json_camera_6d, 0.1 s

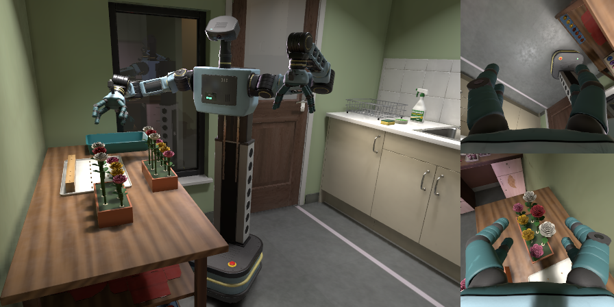R -477 -137 1236, 2 77 -63, -100 -2 -6, 85, tips 19 -51 131, 19 50 131, -19 50 131, -19 -50 131. L 230 -167 1136, -3 96 29, -91 -15 39, 112, tips 19 66 131, 19 -66 131, -19 -66 131, -19 66 131. Base. Camera 578, 3 -96 -29
{"right": {"position": [-0.477, -0.137, 1.236], "rotation": [0.060, -0.634, -0.771, -0.998, -0.025, -0.057], "gripper": 0.085, "thumb": [0.019, -0.051, 0.131], "index": [0.019, 0.050, 0.131], "middle": [-0.019, 0.050, 0.131], "ring": [-0.019, -0.050, 0.131]}, "left": {"position": [0.230, -0.167, 1.136], "rotation": [-0.419, 0.252, -0.873, -0.908, -0.152, 0.391], "gripper": 0.112, "thumb": [0.019, 0.066, 0.131], "index": [0.019, -0.066, 0.131], "middle": [-0.019, -0.066, 0.131], "ring": [-0.019, 0.066, 0.131]}, "base": [0.000, 0.000, 0.000]}

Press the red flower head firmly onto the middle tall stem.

{"right": {"position": [-0.477, -0.163, 1.271], "rotation": [0.058, -0.629, -0.775, -0.998, -0.019, -0.059], "gripper": 0.085, "thumb": [0.019, -0.051, 0.131], "index": [0.019, 0.051, 0.131], "middle": [-0.019, 0.051, 0.131], "ring": [-0.019, -0.051, 0.131]}, "left": {"position": [0.230, -0.168, 1.136], "rotation": [-0.419, 0.251, -0.873, -0.907, -0.152, 0.392], "gripper": 0.112, "thumb": [0.019, 0.066, 0.131], "index": [0.019, -0.066, 0.131], "middle": [-0.019, -0.066, 0.131], "ring": [-0.019, 0.066, 0.131]}, "base": [0.000, 0.000, 0.000]}
